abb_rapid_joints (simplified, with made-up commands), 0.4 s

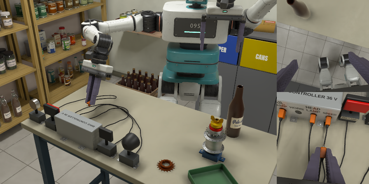R joints 84 65 -77 98 -112 84 -125, 558 -420 73, 38 -17 -91, -40 -92 0, 14. L joints 139 21 -111 82 -45 97 -125, 430 97 292, 0 0 -100, 0 -100 0, 128. Torso joints 243. Base. Camera 1623 -31 735, -86 -15 -49, -16 99 -1
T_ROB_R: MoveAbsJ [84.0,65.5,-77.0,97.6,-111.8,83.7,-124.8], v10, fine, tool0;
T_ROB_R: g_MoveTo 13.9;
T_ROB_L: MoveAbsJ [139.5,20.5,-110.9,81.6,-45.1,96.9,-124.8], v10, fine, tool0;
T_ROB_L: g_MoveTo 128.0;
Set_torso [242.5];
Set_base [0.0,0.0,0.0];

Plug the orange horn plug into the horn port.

T_ROB_R: MoveAbsJ [85.1,49.5,-77.7,81.4,-115.2,83.4,-124.5], v300, fine, tool0;
T_ROB_R: g_MoveTo 0.0;
T_ROB_L: MoveAbsJ [139.5,20.5,-110.8,81.6,-45.1,96.9,-124.8], v10, fine, tool0;
